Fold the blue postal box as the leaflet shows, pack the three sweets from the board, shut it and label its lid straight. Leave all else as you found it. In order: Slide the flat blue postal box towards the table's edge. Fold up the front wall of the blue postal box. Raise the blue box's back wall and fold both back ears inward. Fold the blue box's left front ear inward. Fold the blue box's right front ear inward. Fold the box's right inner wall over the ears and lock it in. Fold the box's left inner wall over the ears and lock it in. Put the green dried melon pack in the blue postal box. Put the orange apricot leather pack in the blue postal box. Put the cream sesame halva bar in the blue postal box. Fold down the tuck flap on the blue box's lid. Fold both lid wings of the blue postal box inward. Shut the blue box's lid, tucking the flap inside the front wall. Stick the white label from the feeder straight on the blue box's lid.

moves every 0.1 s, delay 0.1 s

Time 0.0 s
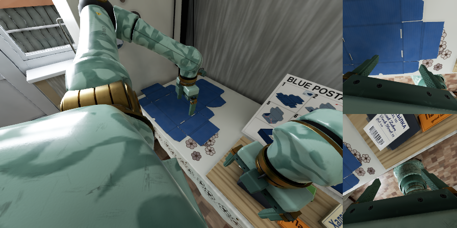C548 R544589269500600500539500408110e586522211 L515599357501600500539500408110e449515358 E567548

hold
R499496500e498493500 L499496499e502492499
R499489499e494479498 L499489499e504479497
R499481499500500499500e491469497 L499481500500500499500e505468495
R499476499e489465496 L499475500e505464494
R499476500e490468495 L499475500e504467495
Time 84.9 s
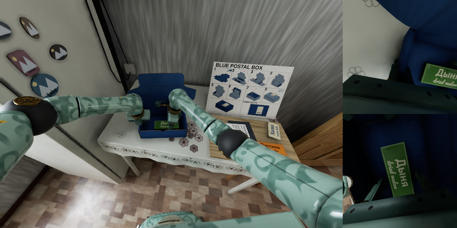C549 R495644356479598499497500600080e547586296 L457641359499597524600500504009e415554298 E494549

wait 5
R501499499
hold
R500499500
hold
hold
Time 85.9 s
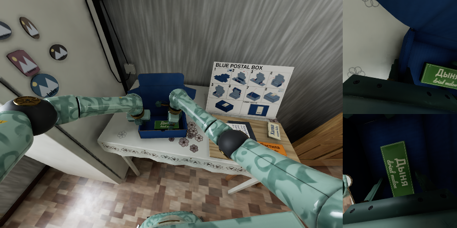C549 R496644356479598499497500600080e547586296 L457641359499597524600500504009e415554298 E494549

R501480498
R503459498
R504452498
R509455497
R526465496
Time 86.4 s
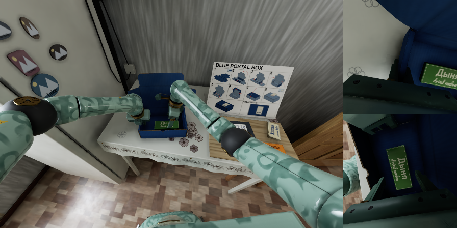C549 R496630355479598500497500600080e550585298 L457641359499597524600500504009e415554298 E494549

R545476496500501501503
R557486495500502502500
R562493494499502502500
R564496493499502501500
R564497491499502501500e548503483
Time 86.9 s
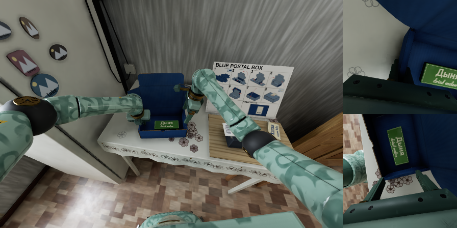C549 R520618353477597501500499600083e571587295 L457641359499597524600500504009e415554298 E494549

R563497486500502501500e547503477
R562498481500503502500e548501472
R561498477499503502500e547498468
R560499474499503502500e545497465
R558499473500503502500e542495462
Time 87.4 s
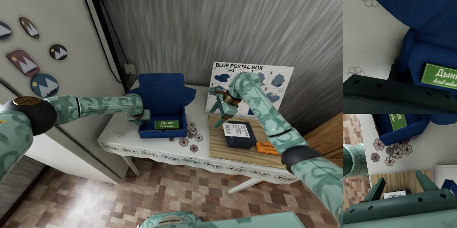C549 R554617344474596502505499600083e597588281 L457641359499597525600500504009e415554298 E494549

R558499472500503502500e538493460
R559498472500503502500e534490459
R559499472499503502500e529489460
R558499472499503501500e523490461
R558499472500503501500e518491463
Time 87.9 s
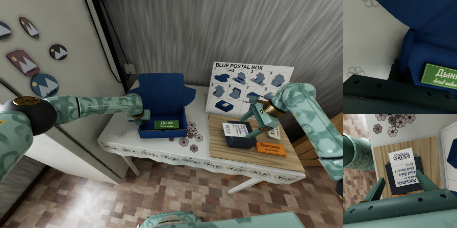C549 R586616329469595504511500599083e616585259 L457641359499597525600500504009e415554298 E494549

R558499473500503502500e515491466
R558501474500503502500e510493472
R554508480e503499483
R547516488499501500500e497505495
R535526500499501500500
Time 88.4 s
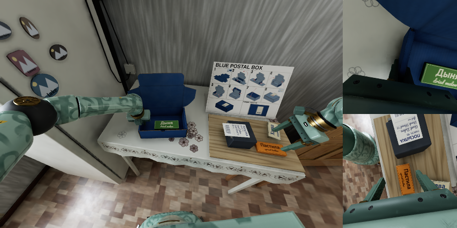C549 R617617315466594506516499599083e622582243 L457641359499597525600500504009e415554298 E494549

R523530508 L500500500
R511520507
R504508502
hold
hold
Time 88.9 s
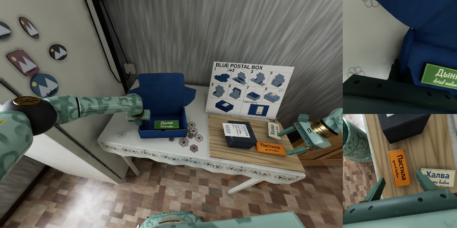C549 R628628317466594505517501599083e618586248 L457641359499597524600500504009e415554298 E494549

R496512500500502500500
R492525501500503500500
R490527501e482519502
R491522501
R494516501
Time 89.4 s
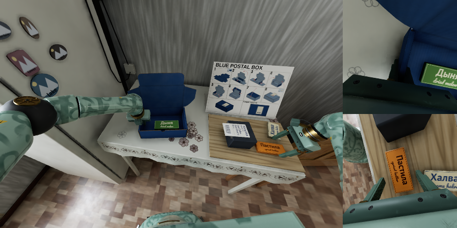C549 R625636317466594506519501598083e613591248 L457641359499597524600500504009e415554298 E494549

R496511500500500500469
R498506500
R499502500
hold
hold
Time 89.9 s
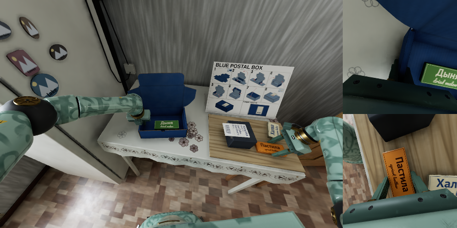C549 R623642317466594506519501598057e610594249 L457641359499597525600500504009e415554298 E494549

R500500500500500500493
R500500500500500500504
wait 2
R499479497
R499458495
R497448495
R493450498e523474493
R476462507500498501500
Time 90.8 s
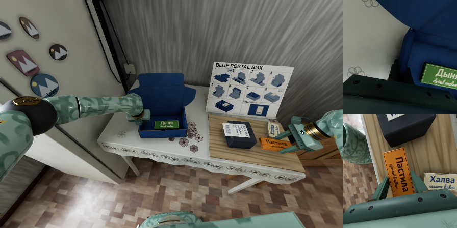C549 R622627316467594506520500598057e618587245 L457641359499597525600500504009e415554298 E494549

R457475518500497500500
R445487526500496500500e497497525
R440495529500495501500e487506533
R438498530501495501500e481510536
R438499531501496501500e477510539
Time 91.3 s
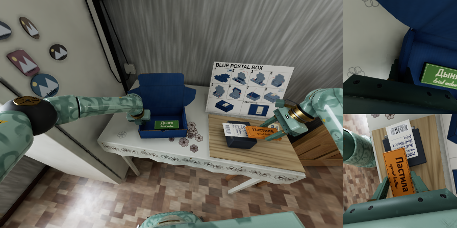C549 R600616326467594504513501599057e619583254 L457641359499597525600500504009e415554298 E494549

R438499531501496501500e472510541
R437499531501495501500e466509541
R437499531501495501500e461507541
R438499530501496500500e457505539
R437499525501496500500e455504534
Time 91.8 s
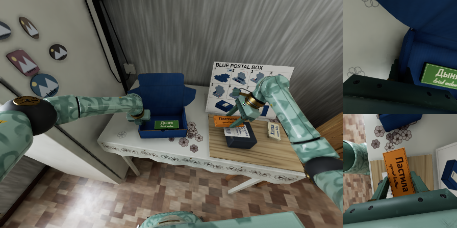C549 R566617343466594501505501600057e603587277 L457641359499597525600500504009e415554298 E494549

R435499520501497500500e454503529
R435500514501498500500e455503523
R435501508e457503518
R435501505500499501500e457501514
R435501503e455499512
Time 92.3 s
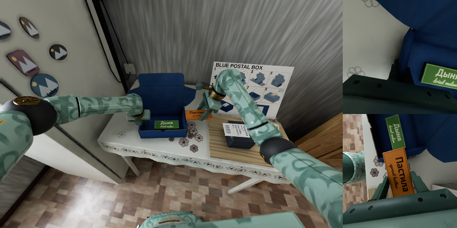C549 R531617353466594499500500600057e579589291 L457641359499597525600500504009e415553298 E494549

R435501503501499501500
R437503503501499500500
R446513502501499500500
R459525502
R478536501
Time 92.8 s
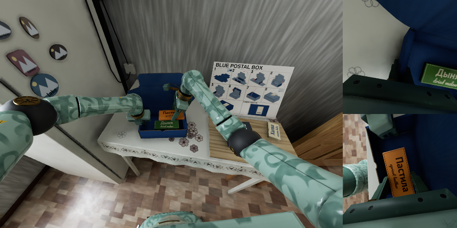C549 R498621355466594498497501600057e555586297 L457641359499597525600500504009e415554298 E494549

R492540500
R499531500
R500520500500500500521
R500509499
R500502499
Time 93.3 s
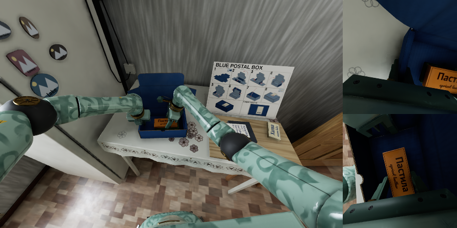C549 R493639356466594499497500600062e549588295 L457641359499597525600500504009e415553298 E494549

hold
hold
hold
R501479499
R504460498
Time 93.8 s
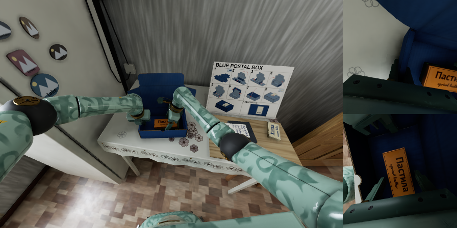C549 R493638355466594498497501600078e549588295 L457641359499597525600500504009e415553298 E494549

R511455497500502500500
R520459497500505500503
R538472497500511500500
R555486496499518500500e542513487
R564494496499521500500e546514482
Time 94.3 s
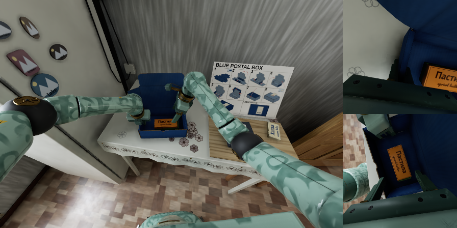C549 R506619354466594504510499600081e559589295 L457641359499597525600500504009e415554298 E494549

R565496496499521500503e547510481
R565497495499520500500e547506479
R565498494499521500500e545503477
R566498493499525500500e543502474
R566498492500529500500e541500471
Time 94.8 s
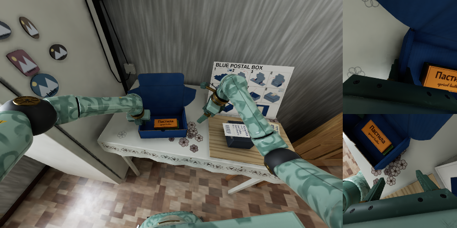C549 R541617351470594517549500587084e584594284 L457641359499597525600500504009e415553298 E494549

R565499491500530500500e537499469
R565499490499531500500e534497470
R566500490499531500500e531495471
R566500490499530500500e527494471
R565499489500530500500e523493473
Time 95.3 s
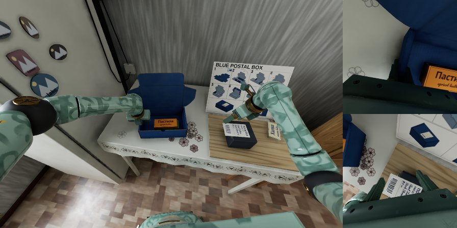C549 R577616346484594530589501546084e604593267 L457641359499597525600500504009e415553298 E494549

R565499489500531499500e520493475
R566499489499531499500e516493478
R565499488499530500500e513493481
R566500487500530500500e511493484
R564501488500530499500e508494489
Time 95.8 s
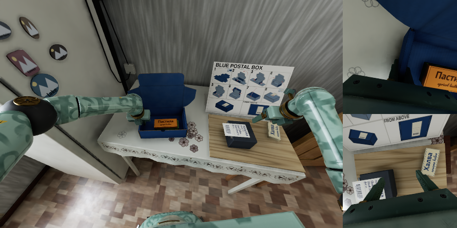C549 R613615340503594534599501489084e614589254 L457641359499597525600500504009e415554298 E494549

R556509493499525499500e503498497
R548518499499518500500
R534527506500510500500
R522530510
R510520508
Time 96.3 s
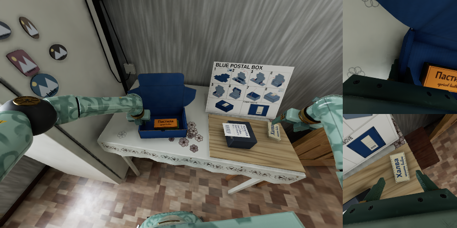C549 R639624339514594531590501456084e616588252 L457641359499597525600500504009e415553298 E494549

R502507503
hold
hold
hold
hold
R499500500
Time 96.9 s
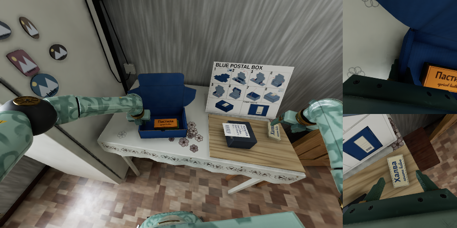C549 R641628340515594531590500456084e614589254 L457641359499597525600500504009e415553298 E494549

R499500501
hold
hold
hold
R498512505
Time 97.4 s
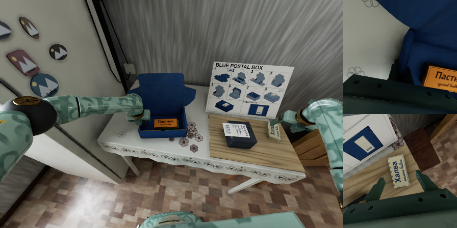C549 R641628340515594531590500456084e614589255 L457641359499597525600500504009e415554298 E494549

R497525510500499500500
R499527510
R502522507
R502516505
R501511503500500500469
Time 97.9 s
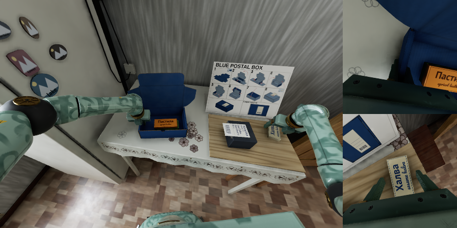C549 R641639345514594531590500457084e611591258 L457641359499597525600500504009e415553298 E494549

R501506502
hold
R500500500501500499495
hold
R500501500500500500500
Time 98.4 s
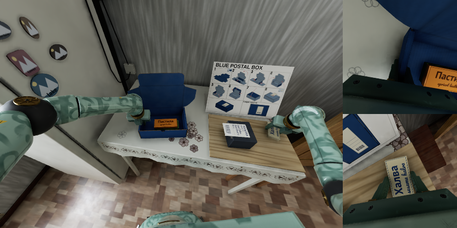C549 R641642345515594531590500457056e610591260 L457641359499597525600500504009e415554298 E494549

hold
hold
hold
R499480497
R498460495
R498452495
